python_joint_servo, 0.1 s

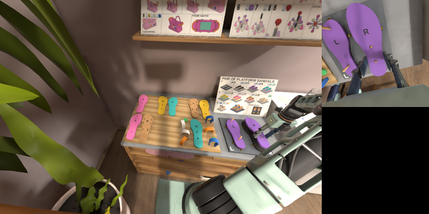R joints 58 54 17 73 -16 55 -38, 432 -458 85, 0 0 -100, -2 -100 0, 55. Torso joints 377. Base. Camera 0 145 714, 69 8 -72, 12 -99 0
arm.servo_j([1.020, 0.939, 0.291, 1.281, -0.284, 0.963, -0.659])
arm.gripper.move(0.055)
torso.move(0.377)
base.move(0.000, 0.000, 0.000)

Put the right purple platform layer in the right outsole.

arm.servo_j([1.014, 0.970, 0.282, 1.287, -0.290, 0.924, -0.654])
arm.gripper.move(0.046)
